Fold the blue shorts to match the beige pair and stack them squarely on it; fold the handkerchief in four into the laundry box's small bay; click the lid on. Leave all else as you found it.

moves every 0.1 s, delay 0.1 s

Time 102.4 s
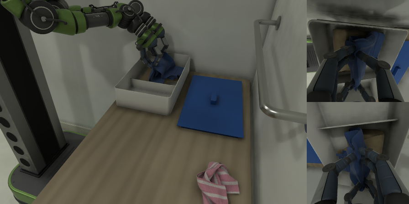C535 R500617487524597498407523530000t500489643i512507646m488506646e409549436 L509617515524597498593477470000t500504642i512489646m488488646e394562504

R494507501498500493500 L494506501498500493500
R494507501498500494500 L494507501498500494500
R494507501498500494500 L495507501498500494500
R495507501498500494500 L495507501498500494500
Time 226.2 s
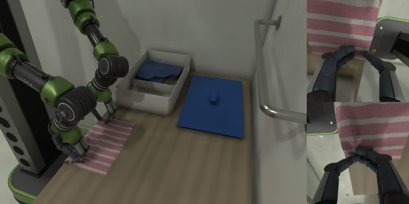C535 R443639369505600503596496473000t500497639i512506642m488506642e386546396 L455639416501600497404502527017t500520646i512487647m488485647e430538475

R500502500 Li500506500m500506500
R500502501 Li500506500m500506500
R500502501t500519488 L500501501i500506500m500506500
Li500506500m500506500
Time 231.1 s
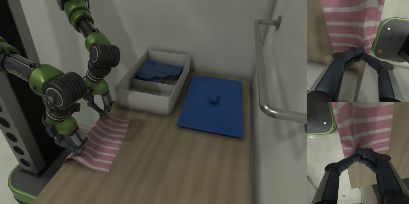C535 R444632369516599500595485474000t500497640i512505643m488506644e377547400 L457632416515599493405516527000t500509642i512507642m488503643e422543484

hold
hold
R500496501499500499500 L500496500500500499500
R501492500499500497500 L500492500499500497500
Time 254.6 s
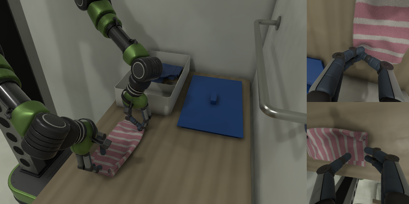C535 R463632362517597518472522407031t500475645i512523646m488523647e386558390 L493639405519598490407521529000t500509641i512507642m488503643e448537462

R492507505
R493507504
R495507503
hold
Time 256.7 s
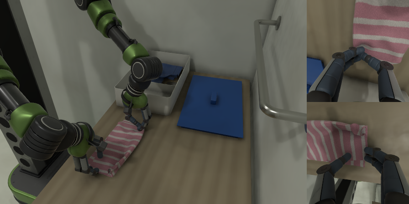C535 R460637363518597515472520406030t500475645i512523646m488522646e384558392 L493639405519598490407521529000t500509641i512507642m488503643e448537462

R495500503
R494501504m500501500
R494500505
R494500505m500503501
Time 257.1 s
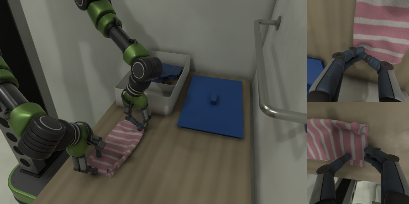C535 R459637364518597515472520406030t500475645i512523646m488521646e383558393 L493639405519598490407521529000t500509641i512507642m488503643e448537462

R493500504
R493500504
R493500504m500503501
R493501505
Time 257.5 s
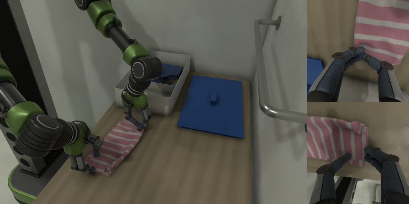C535 R457637365518597515472520406030t500475645i512523646m488522646e381559395 L493639406519598490407521529000t500509641i512507642m488503643e448537462

R494501504m500504501
R495501503
Rm500504502
hold
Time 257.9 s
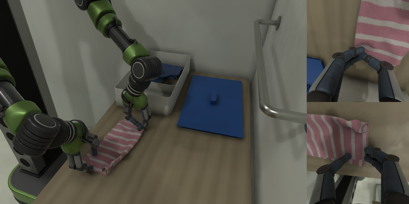C535 R455637365518597515472520406030t500475645i512523646m488522646e380559396 L493639406519598490407521529000t500509641i512507642m488503643e448537462

Rm500505502
R499501502
Lt500477486i500517489
Rm500506502 L501498501t500484492i500507495m500510494
L502497500499500498500t500500501i500487502m500491501
L504496500499500497500t500512504i500477504m500480503
Rm500506502 L503495500499500496500t500515504m500477503
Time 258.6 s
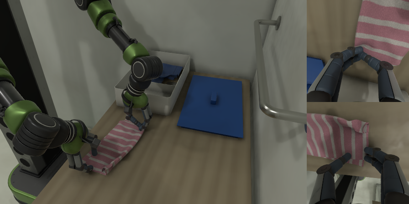C535 R455637365518597515472520406030t500475645i512523646m488522646e380559396 L493638405521597490407523529000t500510642i512497644m488495645e448538462

L503494500499500496500t500515504i500482503m500480502
L503494500498500496500t500507501m500490501
Rm500507502 L503494501498500496500t500501500i500494500m500497500
L503494501498500496500
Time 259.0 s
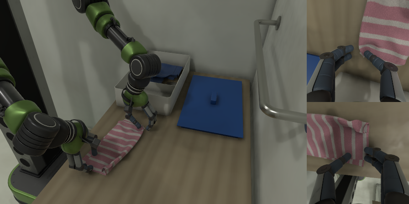C535 R455637365518597515472520406031t500475645i512523646m488522646e380559396 L495636405525596488408527529027t500523646i512480647m488478647e445541465

L502494501499500496500
L501494500499500496500
hold
Rm500507502
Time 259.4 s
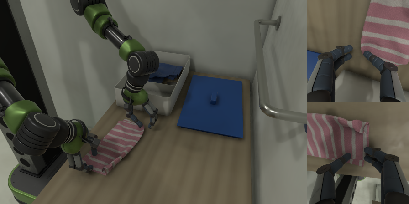C535 R455637365518597515472520406031t500475645i512523646m488523646e380559396 L496635405529595487409532528027t500523645i512479646m488478646e442543467

hold
hold
R499498501t500496500i500505500m500513501 L499487503498500496500
R500494501t500491500i500510500m500519501 L498474505497500492500
R501491501i500509500m500520500 L497464509496500490500
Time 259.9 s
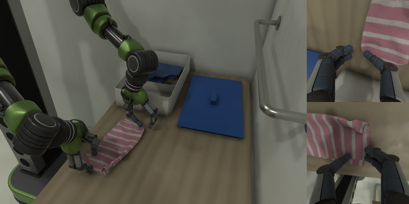C535 R455637365517597515472520406035t500473645i512525647m488526647e380559396 L496632405532594486410534528027t500522645i512479646m488478646e439546471

R502490502m500516500 L498461512496499489500
R502490502499500500500m500501499 L500462515496499489500
R503491502m500493500 L502464517497500489500
R504491503498501501500m500491500 L504466523497500490500
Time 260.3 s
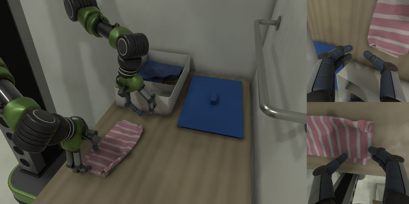C535 R456634366517597515472519406054t500467645i512533647m488541647e379559396 L495619409543588482415547526027t500522645i512479646m488478646e430553481

R504492504m500493500 L506467528497500491500
R505492505498502501500 L508468536498500492500
R505493507498502501500 L510469541498500492500
R506494508497502502500 L512471546498500492500
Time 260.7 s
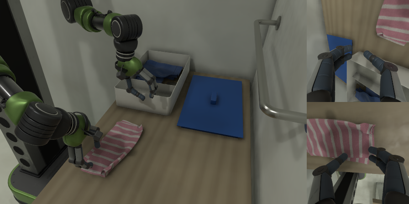C535 R457631367516598513470517406050t500466645i512533647m488533647e379559397 L498608419552583480421556524027t500522645i512479646m488478646e423556491

R506495509 L513474548498499492500
R507496509498501501500 L513478549498499493500
R507497510498502501500 L514481549499499494500
R508497511497502502500 L515484549499499495500
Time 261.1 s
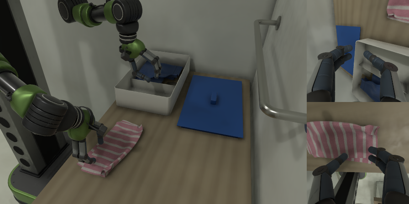C535 R460630370515598510469514406050t500466645i512533647m488533647e378559398 L502599435560577478426563523027t500522645i512479646m488478646e416559500

R508498513497502502500 L516485550500499495500
R509498514497501502500 L517487551500499495500
R509498514498501501500 L518487551500499495500
R510498514498501501500 L518489551500499495500
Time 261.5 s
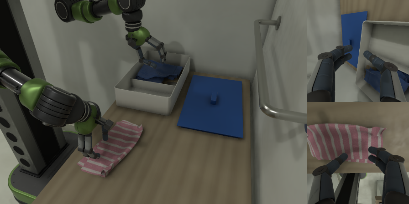C535 R463629374513599506466510406050t500466645i512533647m488533647e378559399 L508594453564574478430568522027t500522645i512479646m488478646e412559505

R510499514498501501500 L518490550500499496500
R509499514497501502500 L518493549500499496500
R508499513498501502500 L518493548500499497500
R507499512498501502500 L517494547500499497500
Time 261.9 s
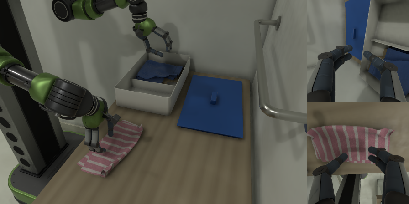C535 R466629379511599503465507407050t500466645i512533647m488533647e379559399 L514591470567570478433571521027t500522645i512479646m488478646e409559507

R507500511498501502500 L516494546
R506500512498501502500 L515495544500499498500
R506500511499501502500 L515496542500499498500
R505500510499501502500 L514496540
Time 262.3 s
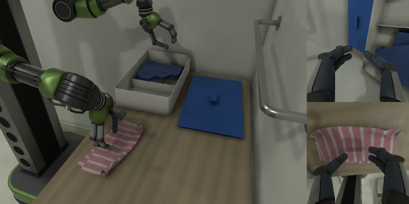C535 R469629383508600500464503407050t500466645i512533647m488533647e380559399 L520589486569569478434573520027t500522645i512479646m488478646e410559507

R505500509 L514497538
R505500509499501501500 L512497536500500499500
R504500508499501501500 L511498533
R503500506 L507498523
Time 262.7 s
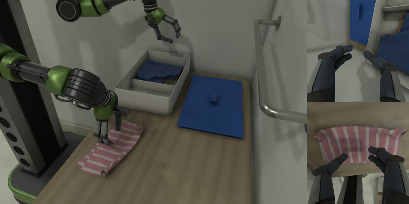C535 R471629386506600499462502407050t500466645i512533647m488533647e381559399 L524588500570568478435573520027t500522645i512479646m488478646e414559507

L503499511500499499500
L500500503
hold
hold
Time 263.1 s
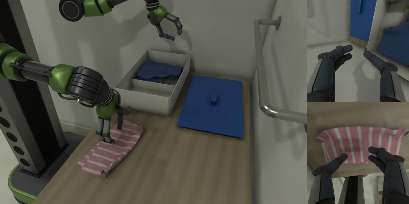C535 R471630387506600499462501407050t500466645i512533647m488533647e381559399 L526588504571567478436574519027t500522645i512479646m488478646e414559507

hold
hold
L499500499
hold
hold
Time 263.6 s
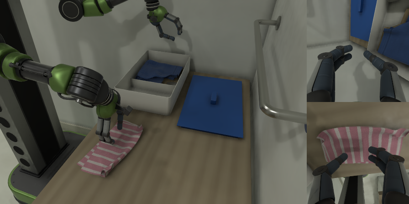C535 R471630387506600499462501407050t500466645i512533647m488533647e381559399 L526588504571567478436574519027t500522645i512479646m488478646e414559507

hold
R499504499500499501500
R499508498
R499513497500499501500
R498515497500499501500
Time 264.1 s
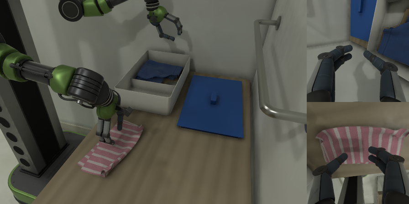C535 R471631387505600499463501407050t500466645i512533647m488533647e382559399 L526588504571567478436574519027t500522645i512479646m488478646e414559507

R499514497500499501500
R499512497500499501500
R499508498
hold
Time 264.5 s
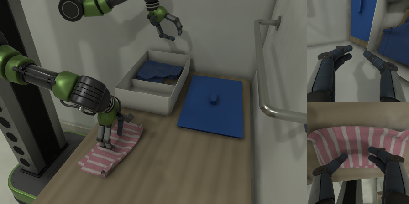C535 R471636386503600499464500407050t500466645i512533647m488533647e384558398 L526588504571567478436574519027t500522645i512479646m488478646e414559507

hold
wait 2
R499501500
R499502500
R500503500
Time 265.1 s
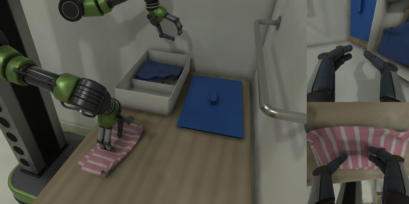C535 R471637386503600499464500407050t500466645i512533647m488533647e384558398 L526588504571567478436574519027t500522645i512479646m488478646e414559507

R500502500
R499503500
R499503500
R499503500
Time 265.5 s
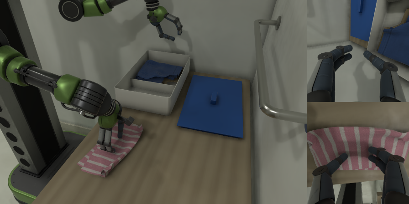C535 R471638386503600499464500407050t500466645i512533647m488533647e385558398 L526588504571567478436574519027t500522645i512479646m488478646e414559507

R499503500
hold
hold
hold
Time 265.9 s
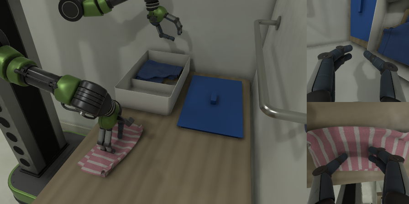C535 R471639385503600498464500407049t500466645i512533647m488533646e385558398 L526588504571567478436574519027t500522645i512479646m488478646e414559507

Rt500504500i500495500m500495500 L499499499
hold
Rt500504500i500495500
R499502500t500504500i500495500m500496500
Rt500504500i500495500m500496500
Rt500504500i500495500
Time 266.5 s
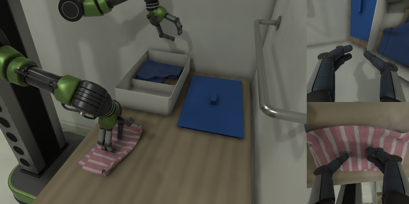C535 R471639385503600499464500407041t500470645i512527647m488529646e385558398 L526588503571567478436574519027t500522645i512479646m488478646e414559507

Rt500504500i500495500m500496500
Rt500504500i500495500
Rt500504500i500495500m500496500
Rt500504501i500495500m500496501
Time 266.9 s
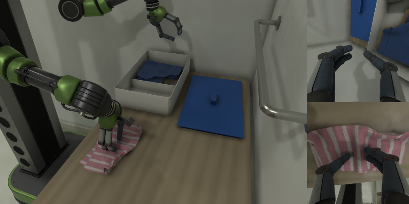C535 R471639385503600499464500407033t500474645i512522646m488526646e385558398 L526588503571567478436574519027t500522645i512479646m488478646e414559507

Rt500504501i500495500
Rt500504500i500495500m500496501
Rt500505500i500495500m500496500
Rt500505500i500495500m500495500
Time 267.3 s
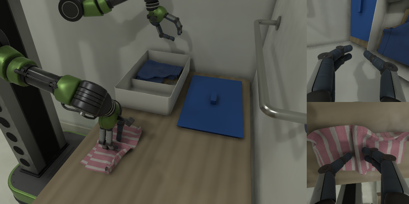C535 R471639385503600499464500407024t500478646i512517647m488522646e385558398 L526588504571567478436574519027t500522645i512479646m488478646e414559507

Rt500505500i500495500m500495500
Rt500505500i500495500
Rt500505500i500495500m500496500
Rt500505500i500495500m500496500
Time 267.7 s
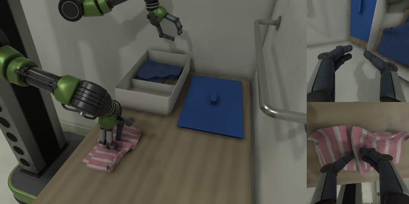C535 R471639385503600499464500407013t500484645i512511647m488517646e385558398 L526588504571567478436574519027t500522645i512479646m488478646e414559507

Rt500505500i500495500m500496500
Rt500505500i500495500m500496500
Ri500495500m500496501
Rt500504501i500494500m500496501
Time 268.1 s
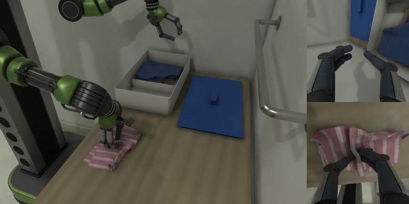C535 R471639385503600499464500407003t500489645i512507647m488512646e385558398 L526588503571567478436574519027t500522645i512479646m488478646e414559507

R498502500t500505500i500494499m500496500
Rt500501500i500498499m500495500
Rt500500499m500494500
Rm500494499
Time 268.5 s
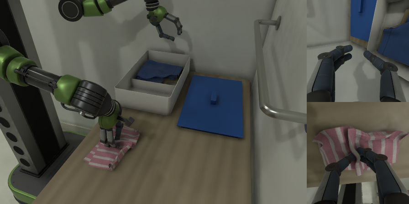C535 R471638385504600499464500407001t500490646i512506648m488509647e385558398 L526588504571567478436574519027t500522645i512479646m488478646e414559507

R498502501m500494499
Rt500509497i500493497m500495498
R499502501t500521489i500483491m500485492
Rt500532480i500474485m500477486
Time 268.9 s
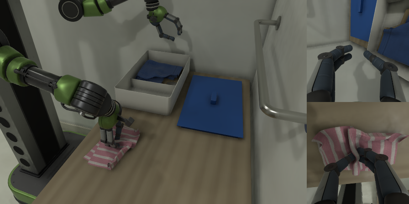C535 R471638385503600499464500407000t500489646i512506647m488506647e385558398 L526588503571567478436574519027t500522645i512479646m488478646e414559507

Rt500533477i500472483m500474484
Rt500533478
R498502500
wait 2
Rm500474485
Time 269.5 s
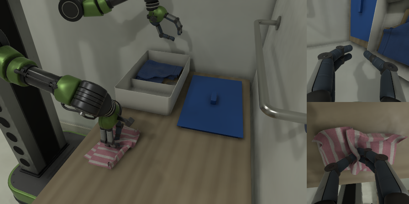C535 R471639385503600499464500407000t500491645i512505647m488506646e385558398 L526588504571567478436574519027t500522645i512479646m488478646e414559507

hold
R499503500
hold
R499502501
hold
hold
hold
R498502500
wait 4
R499497500
R499494501
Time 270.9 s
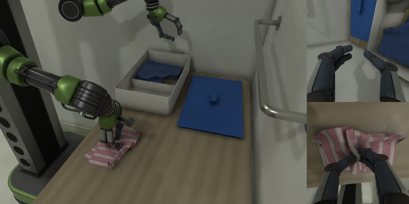C535 R471639385503600499464500407000t500491645i512505647m488506646e385558398 L526588503571567478436574519027t500522645i512479646m488478646e414559507

R499491501
R499488501
R499486501
R499485500
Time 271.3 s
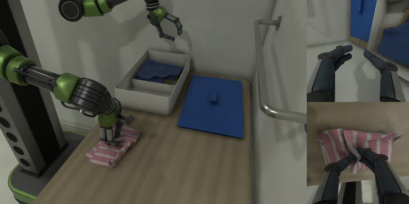C535 R471636386503600499464500407000t500491644i512505646m488506646e384558398 L526588503571567478436574519027t500522645i512479646m488478646e414559507

R499485500
R499484500
R500484500
R499483500
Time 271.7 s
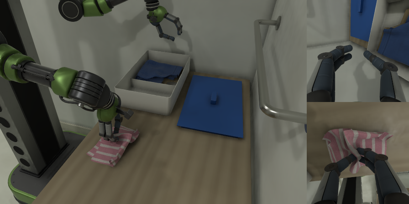C535 R471630386503600499464500407000t500491644i512505646m488506646e383559399 L526588503571567478436574519027t500522645i512479646m488478646e414559507

R499483500
R499482500
R499482500
R500482500
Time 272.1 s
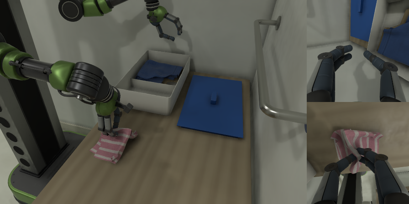C535 R471624386503600499464500407000t500491644i512505646m488506646e382559399 L526588503571567478436574519027t500522645i512479646m488478646e414559507

R499482500
R500482500
R499482500
R499482500
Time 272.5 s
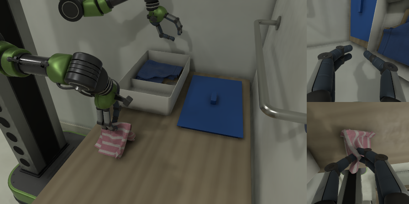C535 R471618386503600499464500407000t500491644i512505646m488506646e382559399 L526588503571567478436574519027t500522645i512479646m488478646e414559507

R499482500
R499483500
R499483500
R499484500
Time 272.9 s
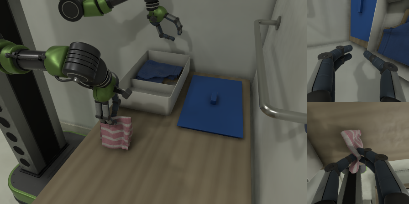C535 R471612386503600499464500407000t500491644i512505646m488506646e382559399 L526588503571567478436574519027t500522645i512479646m488478646e414559507

R499484500
R500485500
R500485500
R499486500
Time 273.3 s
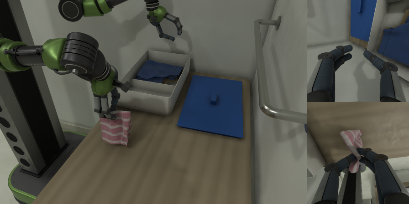C535 R471607386503600499464500407000t500491644i512505646m488506646e382559399 L526588503571567478436574519027t500522645i512479646m488478646e414559507

R499487500
R499488500
hold
hold
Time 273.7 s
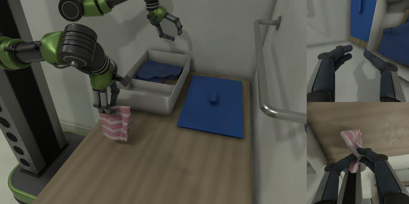C535 R471603386503600499464500407000t500491644i512505646m488506646e382559399 L526588503571567478436574519027t500522645i512479646m488478646e414559507

hold
hold
R499499500
hold
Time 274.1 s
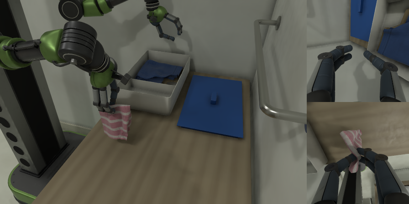C535 R471602386503600499464500407000t500491644i512505646m488506646e382559399 L526588503571567478436574519027t500522645i512479646m488478646e414559507

R499499499
hold
hold
R499499500
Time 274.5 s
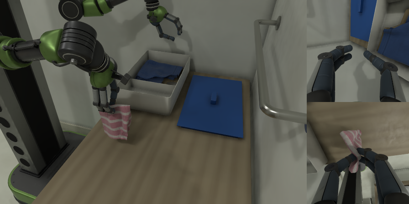C535 R471602385503600499464500407000t500491644i512505646m488506646e383559399 L526588503571567478436574519027t500522645i512479646m488478646e414559507

hold
hold
hold
hold
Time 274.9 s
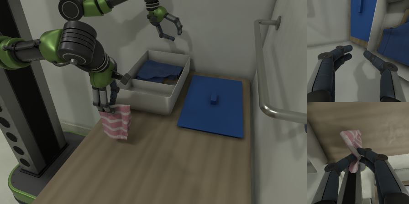C535 R471602385503600499464500407000t500491644i512505646m488506646e383559399 L526588503571567478436574519027t500522645i512479646m488478646e414559507

hold
R500497501498499501500
R502495502496498502500
R504492502494497502500
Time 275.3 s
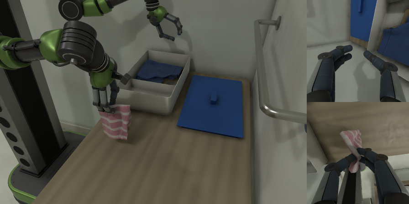C535 R471602385503600498465499406000t500491644i512505646m488506646e383559399 L526588503571567478436574519027t500522645i512479646m488478646e414559507

R504491503493497503500
R504491504492496503500
R505491504492496503500
R506490505491495503500
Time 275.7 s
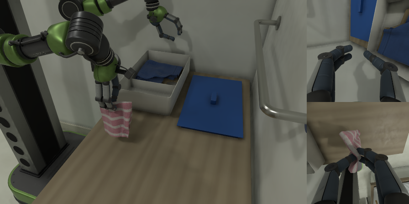C535 R473599386500599489469490406000t500491644i512505646m488506646e386558399 L526588503571567478436574519027t500522645i512479646m488478646e414559507

R506490505491495504500
R506490506490495504500
R507490506490495504500
R508490507490494504500t500531479
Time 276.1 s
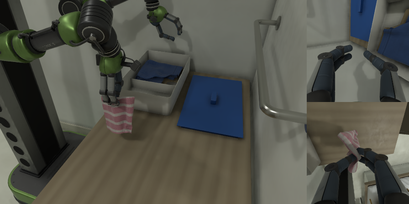C535 R475596388496597478475478406000t500492644i512505646m488506646e391557399 L526588503571567478436574519027t500522645i512479646m488478646e414559507

R508490508489494504500
R509491508490492504500
R509491509490491502500
R510491510491489501500
